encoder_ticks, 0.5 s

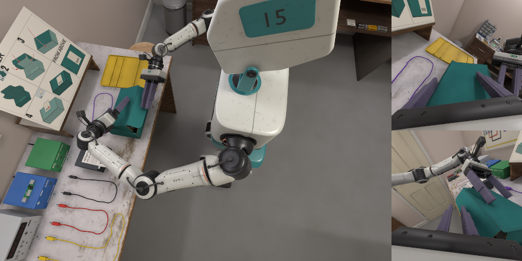R joints 54 46 -66 105 -62 40 -23, 450 18 956, 6 93 -36, 81 -26 -53, 25. L joints 66 25 -63 55 -62 70 -34, 595 26 916, -1 -85 -53, -74 -35 57, 121. Torso joints 349. Base. Camera 155 373 1792, 5 -32 -94, -98 -20 2
2662,2568,1294,3237,1340,2507,1783,25,2794,2328,1335,2670,1346,2840,1658,121,349,0,0,2048

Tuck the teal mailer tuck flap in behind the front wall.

2577,2543,1338,3201,1306,2449,1549,26,2794,2328,1335,2670,1346,2840,1657,120,349,0,0,2048
